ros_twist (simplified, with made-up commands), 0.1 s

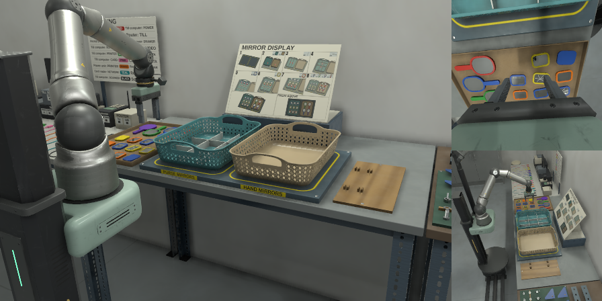R 550 224 108, 0 0 -100, -100 1 0, 72. Base. Camera -582 -751 479, 82 47 -33, 48 -88 -4

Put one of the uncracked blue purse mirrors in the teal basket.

twist: {linear: {x: 0.088, y: 0.133, z: -0.167}, angular: {x: -0.01, y: 0.01, z: -0.04}}
gripper: {position: 0.072}
cmd_vel: {linear: {x: 0.000, y: 0.000}, angular: {z: 0.00}}
